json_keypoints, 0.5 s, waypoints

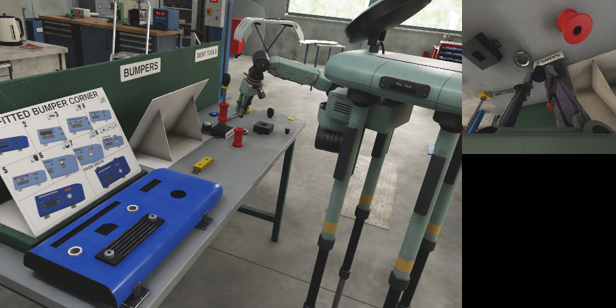R 716 -77 142, 34 -6 -94, 12 99 -2, 23. Base. Camera -306 1137 626, 60 -69 -41, -72 -69 9
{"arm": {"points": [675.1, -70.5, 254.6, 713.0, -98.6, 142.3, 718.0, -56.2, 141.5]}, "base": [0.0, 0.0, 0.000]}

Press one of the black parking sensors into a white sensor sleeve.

{"arm": {"points": [609.0, 99.3, 274.9, 649.6, 92.1, 160.9, 641.5, 126.0, 161.2]}, "base": [0.0, 0.1, 0.000]}
